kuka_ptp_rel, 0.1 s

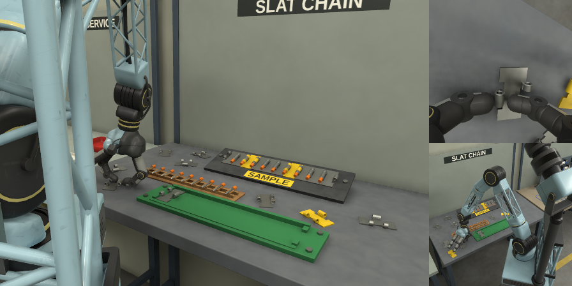R joints 32 31 18 124 7 25 -90, 587 -106 12, 9 19 -98, 39 90 21, 15, tips 0 -20 158, 30 124 157, 0 18 161, -30 124 157. Torso joints 505. Camera -375 -205 394, 95 -19 -26, -19 -98 2

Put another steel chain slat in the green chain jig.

GRIP(14.6)
SET_thumb({thumb_x 0.0, thumb_y 1.5, thumb_z 0.1})
SET_middle({middle_x 0.0, middle_y -1.4, middle_z -0.4})
